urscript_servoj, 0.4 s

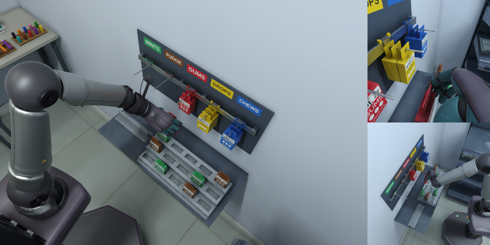R joints 24 26 14 115 97 -44 -10, 517 -223 311, 52 -15 -84, -26 -97 0, 53, tips 15 13 124, 21 81 125, 4 82 125, -13 76 122, -28 77 109. Torso joints 793. Base. Camera 6 -471 1144, 52 20 -83, 42 -91 4
servoj([0.4188, 0.4508, 0.2378, 2.0034, 1.6878, -0.7747, -0.1744])
rq_move(114)
set_thumb([0.015, 0.013, 0.124])
set_index([0.021, 0.081, 0.125])
set_middle([0.004, 0.082, 0.125])
set_ring([-0.013, 0.076, 0.122])
set_little([-0.028, 0.077, 0.109])
set_torso([0.793])
set_base([0.000, 0.000, 0.0000])

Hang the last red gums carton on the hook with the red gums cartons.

servoj([0.3907, 0.4817, 0.2687, 1.8921, 1.7806, -0.8344, -0.2712])
rq_move(154)
set_thumb([0.016, 0.025, 0.123])
set_index([0.021, 0.075, 0.125])
set_middle([0.004, 0.077, 0.124])
